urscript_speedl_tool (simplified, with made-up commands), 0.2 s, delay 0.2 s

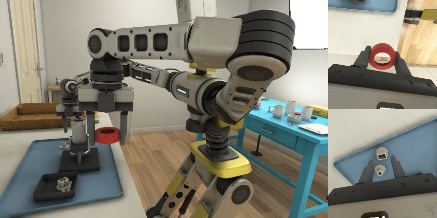R -415 364 934, 0 100 0, 98 0 18, 41. L -119 195 451, 0 100 0, 98 0 19, 56. Base. Camera 431, 1 25 97, 100 -6 0

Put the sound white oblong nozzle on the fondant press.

right: speedl(in_tool([-0.001, 0.002, 0.077, 0.00, 0.00, 0.00]), a=5)
right: rq_move(158)
left: speedl(in_tool([0.000, 0.000, 0.000, 0.00, 0.00, 0.00]), a=5)
left: rq_move(148)
set_base([0.000, 0.000, 0.00])
